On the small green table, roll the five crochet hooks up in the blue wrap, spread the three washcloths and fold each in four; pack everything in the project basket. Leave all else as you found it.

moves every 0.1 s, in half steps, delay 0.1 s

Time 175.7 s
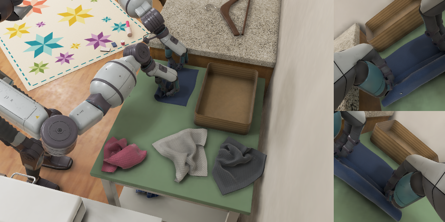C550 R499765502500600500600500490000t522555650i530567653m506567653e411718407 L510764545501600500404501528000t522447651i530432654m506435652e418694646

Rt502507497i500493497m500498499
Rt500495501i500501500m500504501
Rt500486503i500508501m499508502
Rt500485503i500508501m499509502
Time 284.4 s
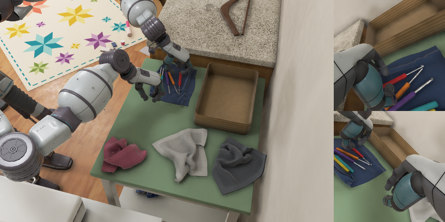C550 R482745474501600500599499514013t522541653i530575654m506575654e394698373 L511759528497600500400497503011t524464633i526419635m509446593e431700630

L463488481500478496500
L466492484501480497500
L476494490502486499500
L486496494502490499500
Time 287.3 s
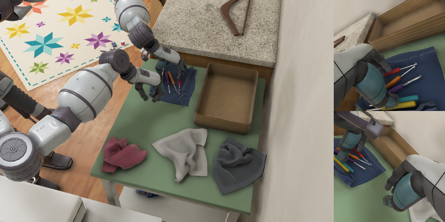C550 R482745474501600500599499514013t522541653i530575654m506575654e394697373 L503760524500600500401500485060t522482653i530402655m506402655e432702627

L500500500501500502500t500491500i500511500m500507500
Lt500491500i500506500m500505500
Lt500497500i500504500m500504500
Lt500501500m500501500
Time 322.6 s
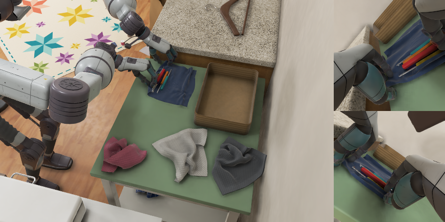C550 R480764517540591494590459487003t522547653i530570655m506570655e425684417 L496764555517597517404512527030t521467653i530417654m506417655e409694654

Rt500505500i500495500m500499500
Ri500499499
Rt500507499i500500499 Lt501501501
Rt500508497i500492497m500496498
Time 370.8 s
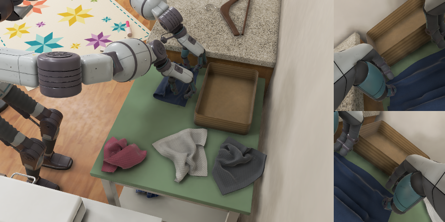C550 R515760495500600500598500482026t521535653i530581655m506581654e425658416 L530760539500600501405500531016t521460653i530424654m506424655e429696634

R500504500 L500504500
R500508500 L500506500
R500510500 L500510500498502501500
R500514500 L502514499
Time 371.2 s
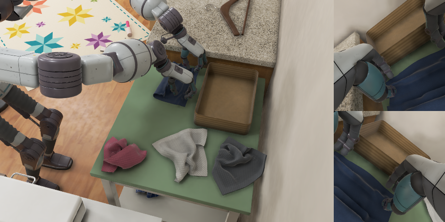C550 R515761495500600500598500482029t521533653i530583655m506583654e425658416 L530760539500600501405500531021t521463653i530421654m506421655e429696634

R498516501e500520496 L503514501
R498514501e501532493 L502512499
R500512500e501532493 L502510499
R499510498 L499508498e502498499
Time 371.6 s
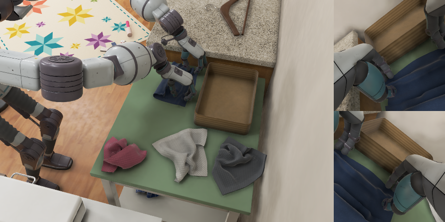C550 R515764496500600500598500482029t521533653i530583655m506583654e425662415 L530763539500600500405500532021t521463653i530421654m506421655e429697633

R502504499 L500504500
hold
hold
hold
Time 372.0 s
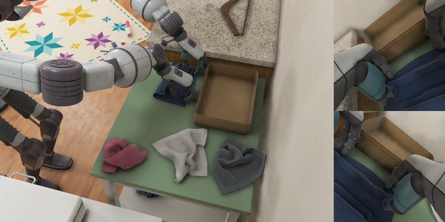C550 R515765495500600500598500482029t521533653i530583655m506583654e425665415 L530764539500600500405500532021t521463653i530421654m506421655e429697633

Lm500501500
R500506500 L500506500
R500510500 L500510500
R500514500 L500514500
R500514500 L500514500
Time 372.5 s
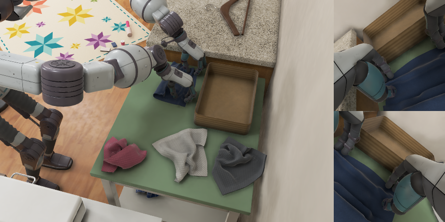C550 R515766495500600500598500482029t521533653i530583655m506583654e425665415 L530765539500600500405500532021t521463653i530421654m506422655e429698633

L500516500m500499500
Rt501500500
hold
Rt501501500i500499500m500498500 L501514502t500499500i500501500m500501500
R500512500t501503500i500498500m500499500 Lt501497500
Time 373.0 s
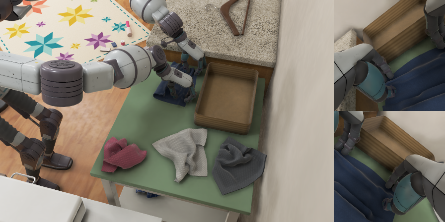C550 R515766495500600500598500482029t521533653i530583654m506583654e425666415 L530765538500600500405500532021t521463653i530421654m506422654e429698633

R498512501t502511498i500493498m500497499 L498514501t501490498i500505499m500503499
R496512502t502521494i500486496m500494498 Lt502482495i500511497m500505498
R496512500t503527491i500483495m501491497 L498514501t503475491i500516495m500508497
Rt502521493 Lt502481493
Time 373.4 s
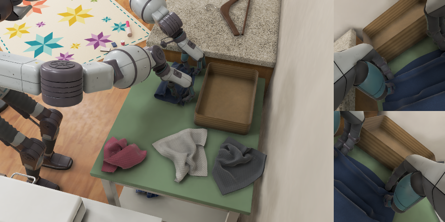C550 R514767496500600500598500482007t522548649i530572652m506577652e425666415 L529766539500600500405500532002t522450650i530429652m506426653e429698633

R496508500i500492498m500495499 L496510502t502485494i500510497m500505499
Rt501512496i499491498m500496500 L495510503t502485494
R496510500t501513495i499489497m500495499 L496512502t502484494i499512496m500503500
R494512501t501514495i499488496m500495499 L496514502
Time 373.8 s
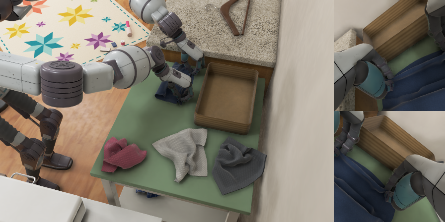C550 R514767496501600500598499482000t523553649i530571652m506572652e425666415 L529766539501600500405501532000t522447649i530430653m506432651e429698634

Rt502515494i500487495m500495499 Lt502484494i499513495m500503499
R494514501t502515494i500486495 L497514504m500503499
R494514501t502516494 L496514505t503484493i500514495
R494514501i500485495m500498500 Lt503482493i500515495m500504499
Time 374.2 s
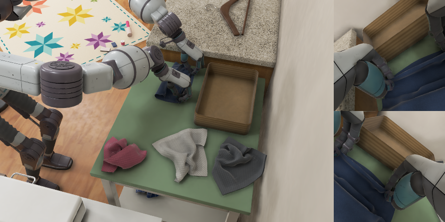C550 R513767496501600500598499482000t523554649i530571653m506567651e425666414 L529766539501600499405501532000t522447650i530429653m506433652e428698634

R494512501 L495514503i499516495
R494514501t502516493i499484494m500497499 Li499516494
R496514500t502517493i499484494m500497499 L496516502t503480492i499517494m501505498
hold
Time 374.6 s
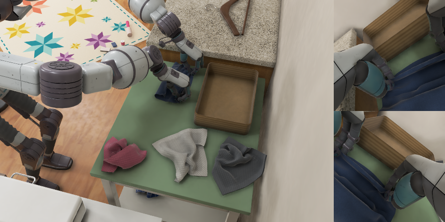C550 R512767496501600500598499482000t523554650i530571653m506567652e425665414 L528766539501600499405501532000t522447650i530429654m506433652e428698634

R497512499i500483494m500497499
Rm500496499 L496516502i498518493
Lt503479491m500506498
R498514501t502518493i499483494 Li499518493
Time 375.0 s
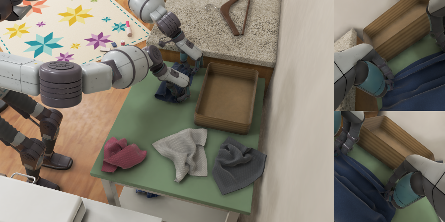C550 R512767496501600500598499482000t523554650i531571653m506566652e425665414 L528766539501600499405501532000t522447651i530429654m506434652e428698635

Rt502519492 L500514504
Ri498483493m501496498
Ri498482493 Li499518493
hold
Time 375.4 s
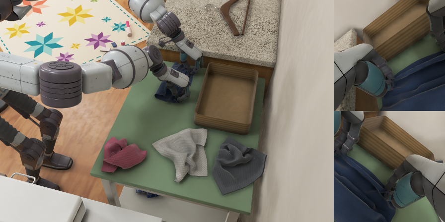C550 R512766496501600500598499482000t522554650i530571654m506566652e425665414 L528766539501600499405501532000t522447651i530430654m506434653e428698635

hold
R499512498 L499514503501498502500
R497510499 L499510503
R497504499 L496506502
R497496499498500501500 L496498502502500499500
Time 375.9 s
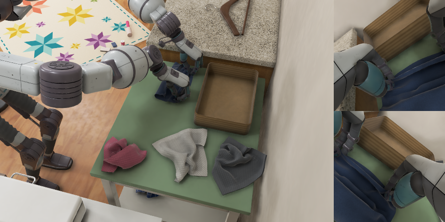C550 R512766496501600500598499482000t522554650i529570654m506566652e425665414 L528766539501600499405501531000t522447651i530430654m506434653e428698635

R495488498 L495492503t503478490
R493480499497500499500t503520491 L495484503499500498500
R491478500498500496500 L492480502498500496500m500506497
R492478502498500496500 L492482502500500496500
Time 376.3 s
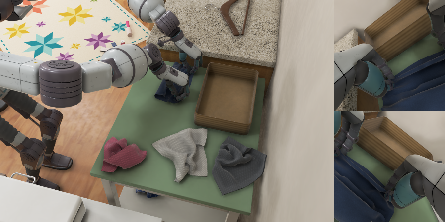C550 R511764496501600499598499482000t522554650i529570654m506566652e425663413 L527764539502600499405502531000t522447651i530430654m506434653e427697636

R490480503500500496500i500482493 L491486505500500496500
R489482501499500494500 L491484505497500495500
R487484500m500495498 L488486504497500495500
R486484503498500496500 L488484502499500494500
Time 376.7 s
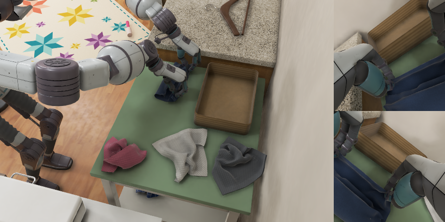C550 R509760496505600499598495482000t522554651i530570654m506566652e424661412 L525760540506600498405506531000t522447651i530430654m505435653e425697639

R486484503499500494500 L488486504
R483486502499500494500i499482493 L487486505498500496500
R483486502499500494500 L485488506497500495500
R481488503499500494500 L484490504496500493500
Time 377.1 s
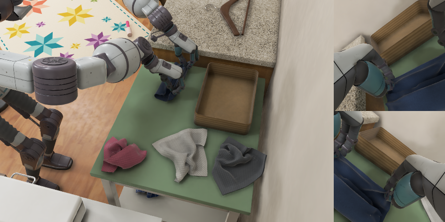C550 R506756497509600498598490482000t522554651i530570654m506565652e423658410 L523757541509600497405510531000t522447651i530430654m505435653e422696642

R480490504499500494500t502521491 L482492505499500494500
R480490504497500495500 L482492505499500494500
R480490504497500495500 L484490504497500495500
R481490503499500494500i498481492 L482492505497500495500
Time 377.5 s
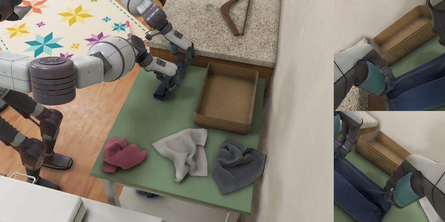C550 R502753498514599497597486482000t522554651i531570654m506565652e422657409 L519754541514599496406515531000t522447651i530430654m505435653e419696645

R481492503500500496500m500495498 L485492506499500494500e487492514
R483492502498500496500 L486494503e490490512
R489496501 L492494502499500498500
R494498501499500498500t503522491 L495498503499500498500
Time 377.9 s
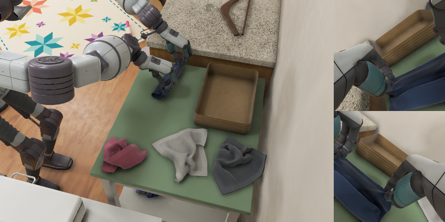C550 R498751499518598496597481482000t521554651i529570654m506565652e422656408 L516752542518598495407519531000t522447651i530430654m505435653e416694648

L499500503
hold
Rm501494497
Rt503522490i501479491
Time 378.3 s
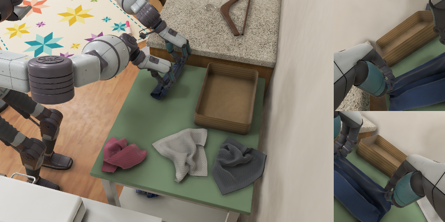C550 R497751499519598496596480483000t522554651i528571655m506565653e422655408 L515752542519598494407520531000t522447651i530430654m505435653e415694649

hold
Ri499479492
Ri497480492
Rm500498499
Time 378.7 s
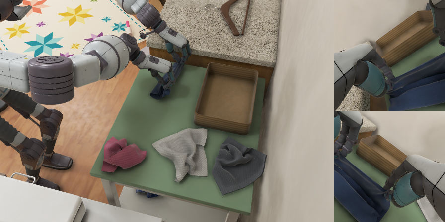C550 R497751499519598496597481483000t522555651i531570655m506561651e422655408 L515752542519598494407520531000t522447651i530430654m505435653e415694649

hold
Ri499479491
hold
hold
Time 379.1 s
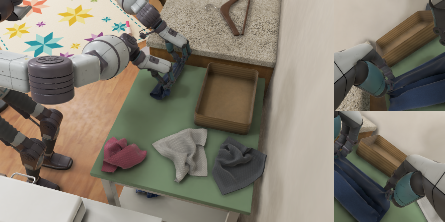C550 R497751499519598496597481483000t521556650i530570655m506562651e422655408 L515752542519598494407520531000t522447651i530430654m505435653e415694649

R497500499 L498500501
R496502500 L496500502
R491502500501502497500 L493502504499500498500
R488502502 L488502504498500496500
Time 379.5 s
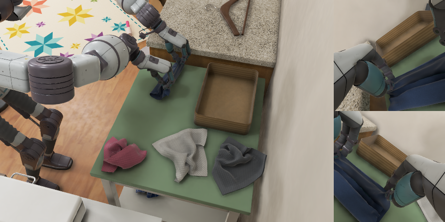C550 R497751499519598496597481483000t521556651i530570655m506561651e422655408 L515752542519598494407520531000t522447651i530430654m505435653e415694649

R481504503500500496500e501496506 L484502504498502496500
R480504504500500496500e502496504 L482502505498502496500
R479504507499500494500 L480502506498502496500
R476510506498502496500 L478508505498502496500
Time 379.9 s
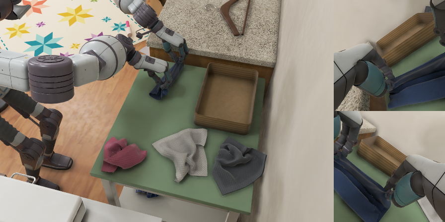C550 R494751500522597496596477482000t521556650i530570655m506561651e422655408 L512752543522597493408523531000t522447651i530430654m505435653e412693651

R480500506500502496500 L482494505
R478506505498502496500 L480504504498500496500
R478510505498500496500 L480506504498500496500
R480510506498500496500 L482508505500502496500e485492510
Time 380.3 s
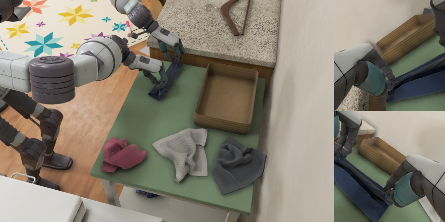C550 R490752501525597496595474481000t521556650i530570655m506562651e422656409 L508753544524597491409525532000t522447651i530430654m505435653e409695654

R480512504 L482508505
R480510504501502497500 L482508505499502498500
R480512504 L481512503
R482512505499502498500 L484510504499500498500
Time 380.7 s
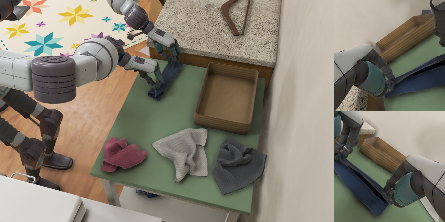C550 R485754502528596494594472480000t520556650i530570655m506562651e423658410 L504754545526596491410528533000t522447651i530430654m505435653e406694656

R482512505 L484510504498502496500
R480512506499500498500 L482510505
R480510506 L484510504i499518493
R481512503 L484510504
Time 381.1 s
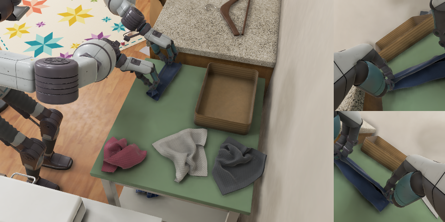C550 R481756504529595494593470480000t520556650i530570655m506562651e424660412 L500756546528595489410530533000t522447651i530430654m505435653e403694658

R484514504 L486512503
R484516504501502502500 L486512503501500502500i498518492
R486514503500502504500 L488512504502500504500
R488512504500500504500 L488510504502500504500
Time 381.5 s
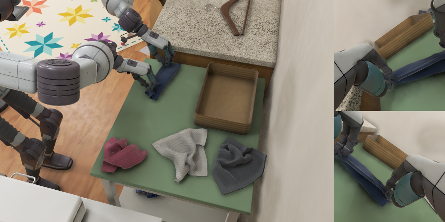C550 R478759504529596494593470479000t520556650i530570655m506562651e424662412 L497759546528596490410530533000t522447651i530430654m505435653e401694659

R492508502 L492508502
R493508499501500502500 L494506501501500502500
R496504500
hold
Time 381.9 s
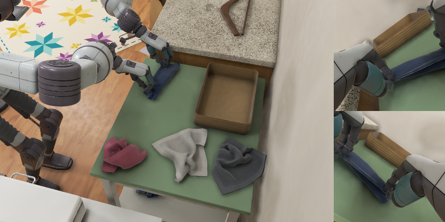C550 R476761505527596494594472479000t520556650i530570655m506562651e424663413 L495760547526596490410528533000t521447651i529430654m505435653e400694660

hold
hold
hold
hold
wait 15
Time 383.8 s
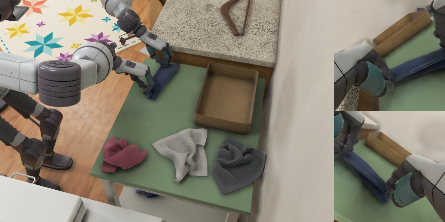C550 R475761505527596494594473479000t520556650i530570655m506562651e424663413 L495761547526596491410527534000t521447651i529430654m505435652e401694660

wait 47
R502498499 L503498501
R502494499 L504494500
R504488500 L506488499
R506482499 L509484500
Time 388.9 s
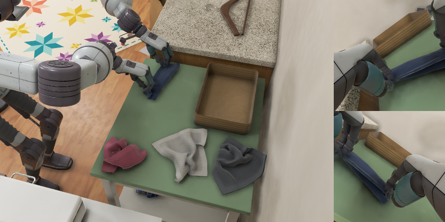C550 R476761505527596494594473479000t520556650i530570655m506562651e424663413 L495760547526596491410527534000t521447651i529430654m505435652e401694660

R511478499 L512480498
R512478498 L516478496
R516478496 L520480496499500503500
R519478497501500502500 L522482495
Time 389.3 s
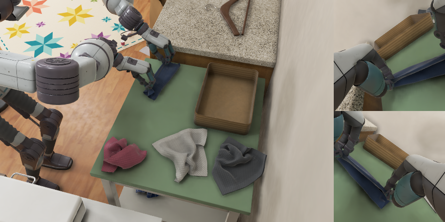C550 R477757505527596494594473479000t520556650i530570655m506563651e424660412 L498756546526596491410528533000t521447651i529430654m505435652e402693659

R520478496 L522482495502500504500
R520480496500498504500 L522484495
R522482495 L524486494502500504500e519490490
R524484494502500504500 L526486493502500504500e522492486
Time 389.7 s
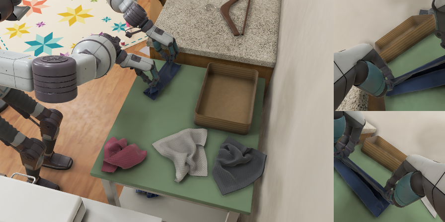C550 R482752504525597494595475479000t520556650i530570655m506563651e423657411 L502752545523597491409525534000t521447651i529430654m505435652e405693657

R526488493503502505500 L527488495503500505500
R528488492502500508500 L527492495504500507500
R524492494502500508500 L527492495501500506500
R520494496501500506500 L522494495501500506500
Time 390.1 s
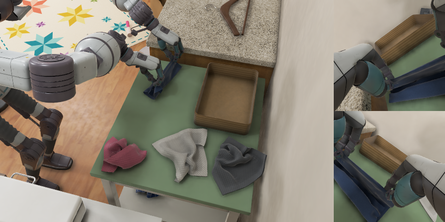C550 R487750503521598495595479479000t520556650i530570655m506563651e422655410 L508750544519598493408521534000t521447651i529430654m505435652e410692654

R514496497 L514496497
R510496497501500502500 L510496497501500502500
hold
hold
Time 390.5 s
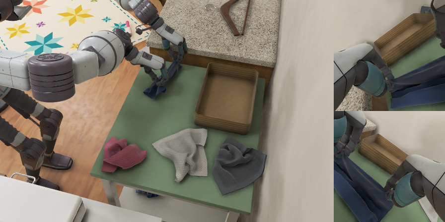C550 R490749502518598496596482479000t520556650i530570655m506563651e422654409 L511749543516598493408518534000t521447651i529430654m505435652e413692651

hold
hold
hold
hold
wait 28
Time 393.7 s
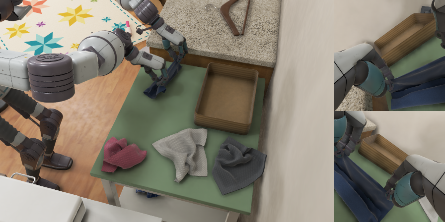C550 R490749502517598496596482479000t520556650i530570655m506563651e422654409 L511749543516598493408517534000t521447651i529430654m505435652e413692651

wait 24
R502500499 L500498500
R502498499501500502500 L500498500501500502500
R505496497501498502500 L500496500501498502500
R507494496499498503500 L499494498502498504500
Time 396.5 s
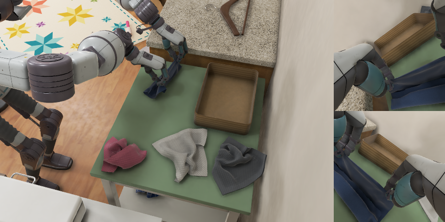C550 R491748502517599497596483479000t520556650i530570655m506563651e422654409 L511749543515599494408517534000t521447651i529430654m505435653e413692651

R509494495500498504500 L499490498502498504500
R509492495 L500488500502498504500
R511490494501498502500 L497490499
R511490494501498502500 L497490499503498501500
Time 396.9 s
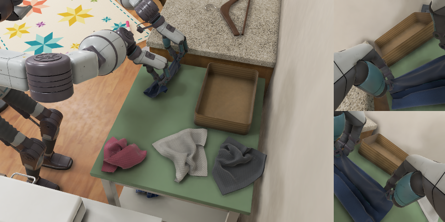C550 R492747501514599497597485480000t520556650i530570655m506563652e421653408 L511747543513599495407514533000t521447651i529430654m505435653e414691650

R508490494501500502500 L497490499
R506490494 L497490499500498500500
R507490496 L497492499
R505490497 L498492501500498500500
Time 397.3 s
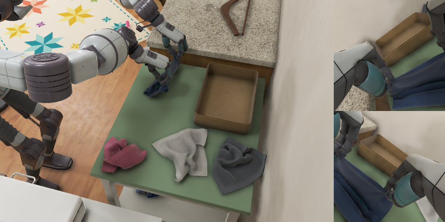C550 R494745500514599497597486481000t520556650i530570655m506563652e421652407 L510745543513599496406514532000t521447651i529430654m505435653e414691650

R504494498 L498494501
R504496498
hold
hold
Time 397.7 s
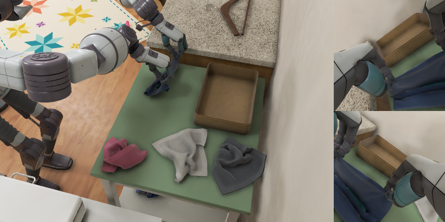C550 R495744500514599497597486481000t520556650i530570655m506563652e420651407 L510744543513599496406514531000t521447651i529430654m505435653e414690650

hold
hold
hold
hold
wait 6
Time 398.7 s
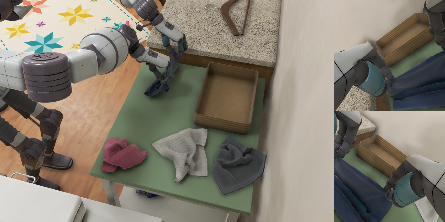C550 R495744500514599497597486481000t520556650i530570655m506563652e420651407 L510744543513599496406514531000t521447651i529430654m505435653e414690650

hold
hold
hold
hold
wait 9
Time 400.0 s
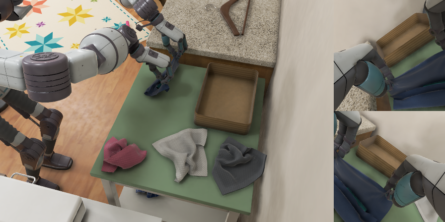C550 R495744500514599497597486481000t520556650i530570655m506563652e420651407 L510744543513599496406514531000t521447651i529430654m505435653e414690650

hold
hold
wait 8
R496500502 L497500499
R494500501 L496500500
